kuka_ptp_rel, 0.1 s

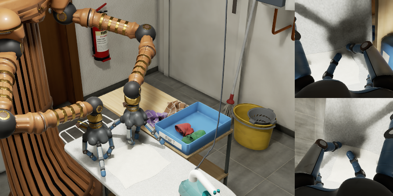R joints 64 78 -114 127 65 -79 34, 498 -259 898, 1 0 -100, 83 56 1, 27, tips 0 -22 179, 146 0 157, 1 24 179, -145 0 158. L joints 15 79 -106 96 77 -75 -6, 601 -77 898, 0 0 -100, 0 100 0, 27, tips 0 23 179, 145 0 158, 0 -23 179, -146 0 158. Torso joints 412. Base. Camera 1269 -1575 2124, -32 80 -52, 93 36 -2

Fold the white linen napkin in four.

R: PTP_REL {A1 0.02, A2 -0.05, A3 -0.07, A4 0.28, A5 -0.14, A6 -0.10, A7 0.27}
R: GRIP(30.2)
L: PTP_REL {A1 0.19, A2 0.00, A3 -0.05, A4 0.43, A5 -0.12, A6 -0.05, A7 0.26}
L: GRIP(33.4)
